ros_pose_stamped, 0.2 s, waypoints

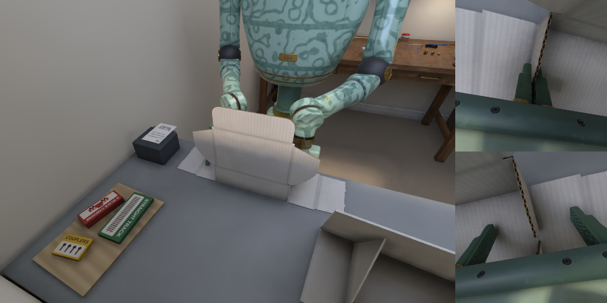R 418 -123 20, 50 1 -87, 1 -100 -1, 108. L 410 104 30, 22 0 -97, 0 -100 0, 2. Base. Camera 932 133 559, -70 -32 -64, -39 92 -4
right_pose: {position: {x: 0.4177, y: -0.1226, z: 0.0201}, orientation: {x: -0.966, y: -0.002, z: -0.260, w: 0.004}}
right_gripper: {position: 0.1079}
left_pose: {position: {x: 0.4103, y: 0.1036, z: 0.0304}, orientation: {x: 0.994, y: 0.001, z: 0.112, w: 0.000}}
left_gripper: {position: 0.0021}
base: {forward: 0.0000, left: 0.0000, turn_left: 0.000}

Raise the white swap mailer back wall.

right_pose: {position: {x: 0.4181, y: -0.1235, z: 0.0171}, orientation: {x: -0.962, y: 0.000, z: -0.274, w: 0.004}}
right_gripper: {position: 0.0679}
left_pose: {position: {x: 0.4096, y: 0.1026, z: 0.0271}, orientation: {x: 0.994, y: 0.000, z: 0.106, w: 0.002}}
left_gripper: {position: 0.0000}
base: {forward: 0.0002, left: 0.0000, turn_left: 0.000}
